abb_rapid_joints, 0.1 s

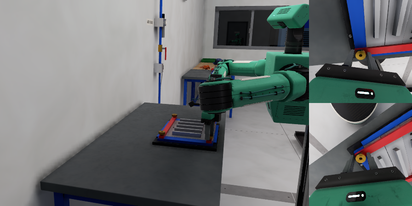R joints 84 49 -96 134 80 -85 -71, 395 -169 910, 0 1 -100, 38 92 0, 40. L joints 88 46 -100 134 80 -82 72, 396 155 910, 0 0 -100, -29 -96 0, 39. Torso joints 625. Base. Camera 333 1441 1356, 24 -94 -23, -97 -25 1
T_ROB_R: MoveAbsJ [83.9,48.6,-95.9,134.4,79.6,-85.1,-71.1], vmax, fine, tool0;
T_ROB_R: g_MoveTo 39.8;
T_ROB_L: MoveAbsJ [87.9,45.6,-100.3,133.6,80.3,-82.3,71.8], vmax, fine, tool0;
T_ROB_L: g_MoveTo 39.0;
Set_torso [624.9];
Set_base [0.0,0.0,0.0];

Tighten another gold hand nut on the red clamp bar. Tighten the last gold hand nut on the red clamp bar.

T_ROB_R: MoveAbsJ [85.1,48.5,-97.1,134.6,79.6,-84.3,-100.2], vmax, fine, tool0;
T_ROB_L: MoveAbsJ [87.1,45.6,-99.2,133.6,80.2,-83.2,100.7], vmax, fine, tool0;
Set_base [-0.1,0.0,0.0];
